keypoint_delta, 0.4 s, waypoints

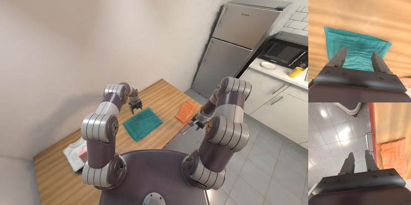R 324 758 347, 0 100 0, -65 0 76, 34. L -153 757 504, 0 100 -1, 76 1 64, 75. Base. Head 0 52. Camera 1678, 0 79 61, 100 0 0

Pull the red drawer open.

R554662498423498588430448577 L500512500 B500500500
